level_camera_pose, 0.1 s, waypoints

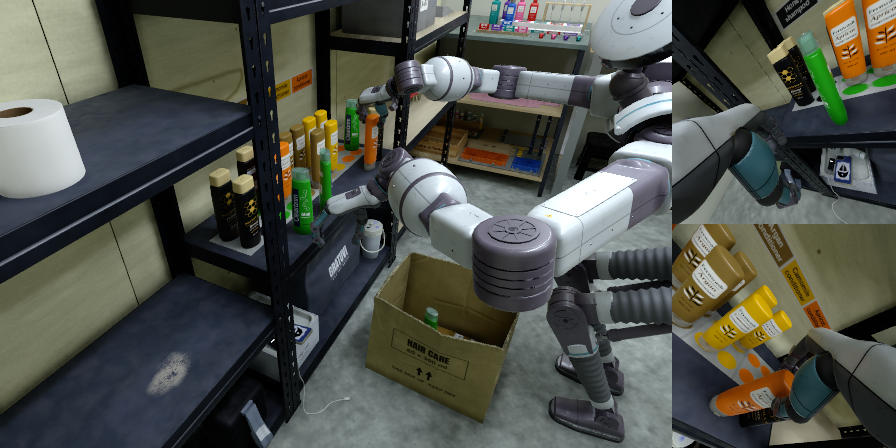R 128 556 1509, 7 90 44, -86 -17 48, 37, tips 21 28 153, 30 85 155, 6 86 155. L 5 671 940, -15 99 -2, 98 15 11, 74, tips 21 -11 153, 30 -105 155, 6 -106 154. Base. Camera 1339, 0 55 83, 100 0 0
R532639627507590544414483548037t500500500i500500500m500500500 L501668485485599498598515511074t500500500i500500500m500500500 B500500500

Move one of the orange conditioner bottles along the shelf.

R532639627506590543414482548020t502518496i500490497m500495498 L501668485485599498598515512074i500499500
